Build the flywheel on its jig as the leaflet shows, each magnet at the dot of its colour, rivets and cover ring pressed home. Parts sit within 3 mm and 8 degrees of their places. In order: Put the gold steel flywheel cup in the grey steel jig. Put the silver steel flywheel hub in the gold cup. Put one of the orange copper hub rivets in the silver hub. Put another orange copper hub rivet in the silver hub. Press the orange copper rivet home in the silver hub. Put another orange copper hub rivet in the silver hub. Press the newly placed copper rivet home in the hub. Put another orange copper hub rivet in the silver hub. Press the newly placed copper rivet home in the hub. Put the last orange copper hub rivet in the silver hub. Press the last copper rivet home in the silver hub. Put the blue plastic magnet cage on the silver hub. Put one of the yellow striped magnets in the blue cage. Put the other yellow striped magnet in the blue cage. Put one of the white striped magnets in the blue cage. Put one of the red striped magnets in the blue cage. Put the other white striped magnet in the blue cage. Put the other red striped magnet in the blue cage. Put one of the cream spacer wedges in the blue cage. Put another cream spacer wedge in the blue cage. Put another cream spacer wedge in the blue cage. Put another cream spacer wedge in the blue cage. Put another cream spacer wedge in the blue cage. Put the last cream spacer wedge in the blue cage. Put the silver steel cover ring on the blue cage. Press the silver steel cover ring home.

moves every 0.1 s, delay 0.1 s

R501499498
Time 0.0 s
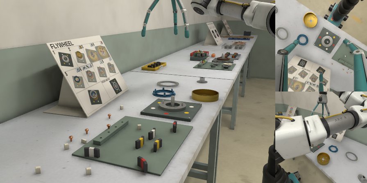C515 R529514529500600500459500409175t500404700i583548700m417548700e577481595

R491502499500502503500e503497502
R477506500501505507500e507490502
R464510501502507511500e509483502
R458511501502508513500e510478501
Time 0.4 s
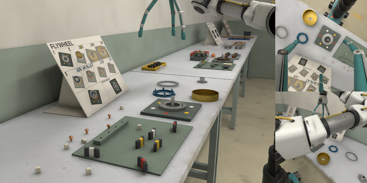C515 R525515530496600500456499410175t500404700i583548700m417548700e578480595

R457513501502509514500e506485500
R454514503501509514500
R454512502501509514500
R456511501502509515500
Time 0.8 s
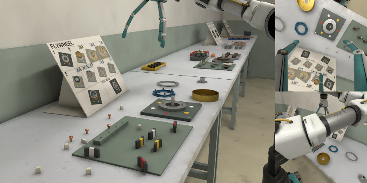C515 R508520531482598503448493415175t500404700i583548700m417548700e579474595

R456512501502509515500
R455514502502509514500
R455514502502509514500e490512494
R455514501502509514500
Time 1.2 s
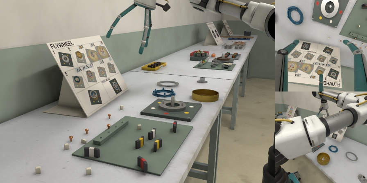C515 R494523532469595507442487420175t500404700i583548700m417548700e575478593

R455513501502509515500
R455515500502509514500e485524491
R454515502502509514500
R455513502502509514500
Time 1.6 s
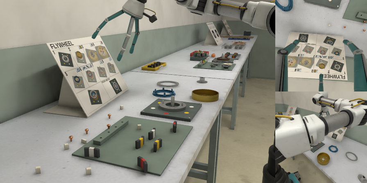C515 R478528533455588513436479426175t500404700i583548700m417548700e571482589

R466510501501507512500
R480506500
hold
hold
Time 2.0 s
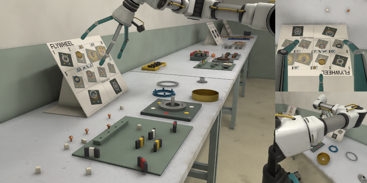C515 R464532534446582519433471432175t500404700i583548700m417548700e566488586

hold
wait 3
R501498498
R501498497
hold
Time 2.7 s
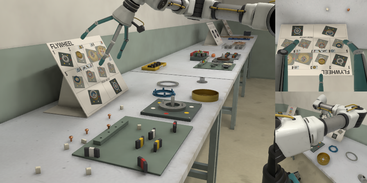C515 R464532534445581519433471432175t500404700i583548700m417548700e566489586

hold
hold
hold
Re502492501
Re505477501
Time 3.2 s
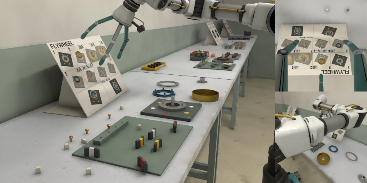C515 R464531534445581519433471432175t500404700i583548700m417548700e566488586

Re508464500
Re510457497
Re511455494
Re511455491
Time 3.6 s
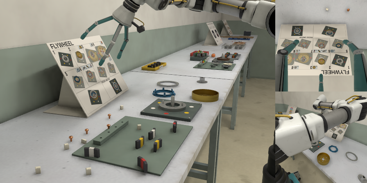C515 R464532534445581519433471432175t500404700i583548700m417548700e568479585

Re510456489
R502501499e510459487
R514504503499501498500e515469495
R531502507498503496500
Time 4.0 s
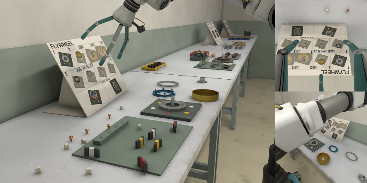C515 R464532533445581519433471432175t500404700i583548700m417548700e571463582

R547502508496505494500
R553505509496505492500
R553508509495505491500e526497521
R552509509496505491500
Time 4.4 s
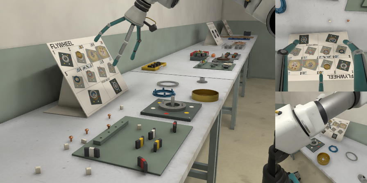C515 R477533536450585518429472435175t500404700i583548700m417548700e579457586

R554508508496505492500
R555508508496505492500
R555508509495506491500e529500521
R554509509495506491500
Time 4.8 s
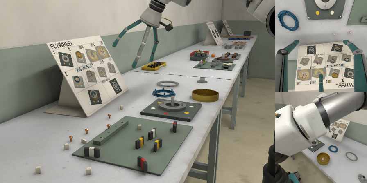C515 R496537540459590517423476441175t500404700i583548700m417548700e589457593

R553508508496506491500
R554509508496505491500
R553508509496505492500
R554508509495505492500e536506518
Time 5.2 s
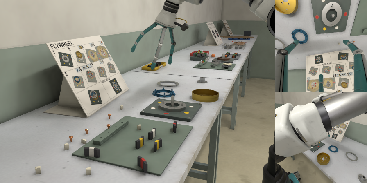C515 R514541543469594514417480447175t500404700i583548700m417548700e598457599

R554508508496505492500
R553508508496505491500
R541506506497504493500
R526503503498503495500
